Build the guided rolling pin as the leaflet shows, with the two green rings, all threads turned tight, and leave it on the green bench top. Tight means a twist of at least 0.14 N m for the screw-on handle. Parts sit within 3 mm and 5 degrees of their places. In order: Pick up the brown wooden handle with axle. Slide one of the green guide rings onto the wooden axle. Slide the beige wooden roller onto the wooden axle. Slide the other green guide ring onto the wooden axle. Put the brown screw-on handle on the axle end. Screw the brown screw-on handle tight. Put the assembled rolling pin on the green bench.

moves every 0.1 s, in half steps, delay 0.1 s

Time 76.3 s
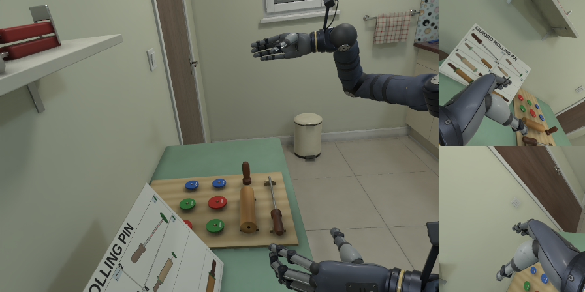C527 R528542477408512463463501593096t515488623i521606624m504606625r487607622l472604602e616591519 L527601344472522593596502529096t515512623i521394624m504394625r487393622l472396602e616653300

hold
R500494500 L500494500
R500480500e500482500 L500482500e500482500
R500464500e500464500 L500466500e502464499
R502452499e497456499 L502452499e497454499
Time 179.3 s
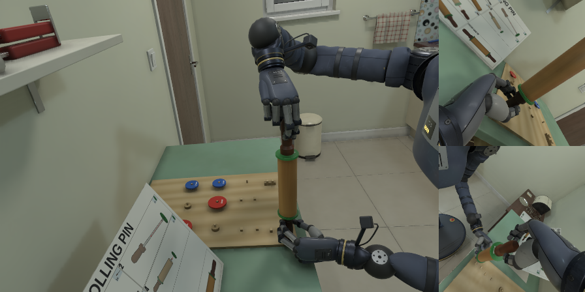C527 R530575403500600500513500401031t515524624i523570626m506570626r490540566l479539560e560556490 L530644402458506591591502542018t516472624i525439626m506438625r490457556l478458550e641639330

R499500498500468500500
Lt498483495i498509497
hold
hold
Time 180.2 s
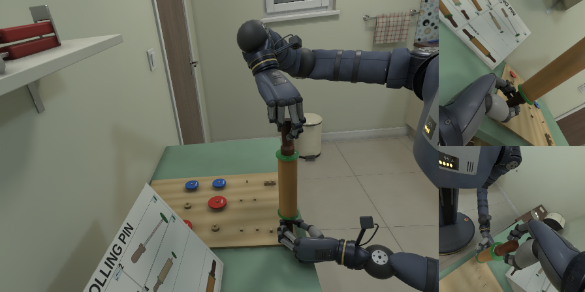C527 R530575403500600500540500408031t515524624i523570626m506570626r490540566l479539560e557558484 L530644402458506591591502542018t516472624i524439625m506438625r490457556l478458550e641639330

R504500500t500505500i500492499m500494500 Lt500472490i497514495
Rt500505500i500492499m500494500 Lt500471489i497515495m499515493
Rt500499500i500498500m500494500
Rm500497499
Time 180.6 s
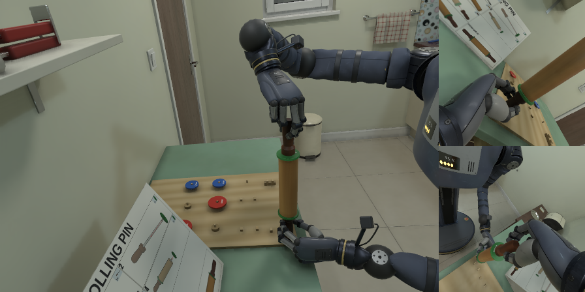C527 R531575403499600500540501408020t515527625i524562626m506562626r490540566l479539560e557558484 L530644402458505591591502542017t516472624i524440625m506439625r490457556l478458550e641639330

Rt501514496i499494497m500496497r500500499l500501499
Rt503526492i498488496m500492496r500500497l501500497
Rm500492496l501500497
Rt502522493m500491496r500500497l501500497
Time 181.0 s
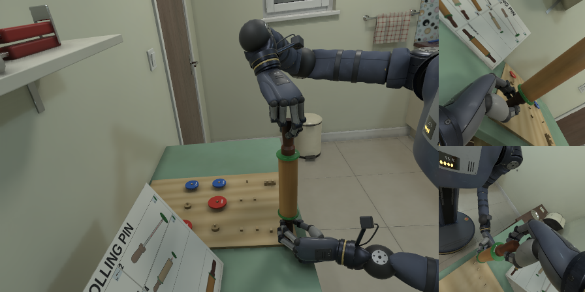C527 R531575403499600500540501408017t515529624i524562626m506561625r490540564l479539558e557558484 L530644402458505591591502542017t515472624i524440625m506439625r490457556l478458550e641639330

Rt502522493i498488496r500500497l501500497
Rm499490496
R498500501500504500500t503524492i498487496r500500497l500500498
R498500501500522500500i498487495m499490495r499500497l500500498
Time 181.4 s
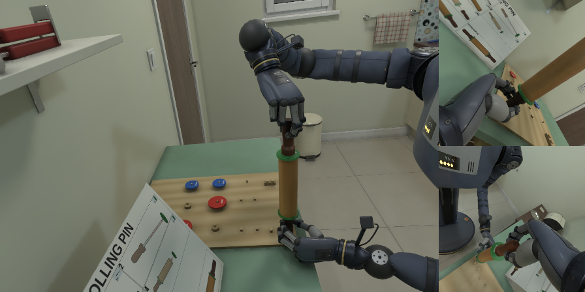C527 R531575403499600500540501408017t515529624i524562626m506561625r491540561l480539555e557558484 L530644402458505591591502542017t515472624i524440625m506439625r490457556l478458550e641639330

R500500500500546500500t503525491m500489495e519490533
R500500500500576500500i498487495r500501498l500501498
R501500502500596500500t505527490i498486495
R501500502498602501500t505530488i497485494m499487494e539456545
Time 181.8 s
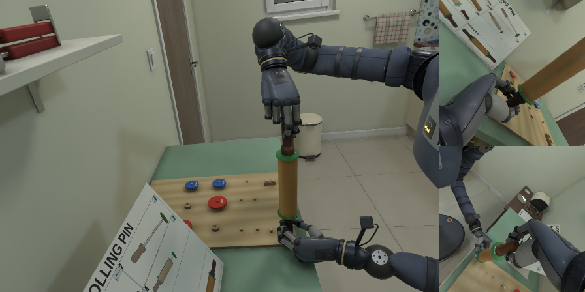C527 R531575403500600501498501400017t513529624i524561625m507561625r490540558l479540552e561556491 L530644402458505591591502542017t515472624i524440625m506439625r490457556l478458550e642639331

R500500500499602503500r499501499l500501499
R499500498499602503500t506530488
R499500498498600501500r499501499l500501499
R499500498498586501500
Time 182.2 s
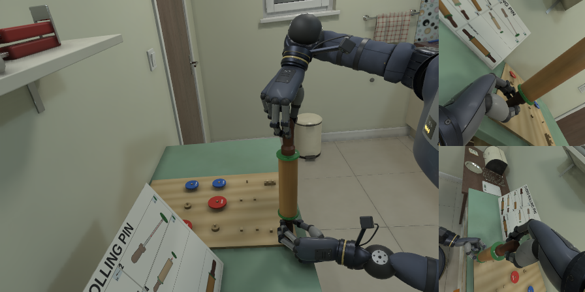C527 R531575403499600501429500429016t514530624i524561625m507561625r490541557l478541551e567545497 L530644402458505591591502542017t515472624i524440625m506439625r490457556l478458550e641639330

R499498498498568501500e495452470
R499498498500540500500r500502499
hold
R498498501500504500500
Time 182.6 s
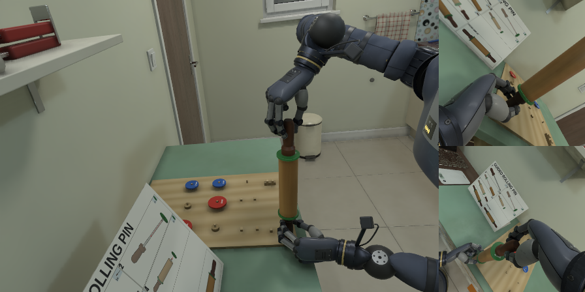C527 R531575403499600500407499464016t514530624i524562625m507561625r490543556l478541551e567536492 L530644402458505591591502542017t515472624i524440625m506439625r490457556l478458550e641639330

hold
hold
hold
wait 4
R500498500500522500500
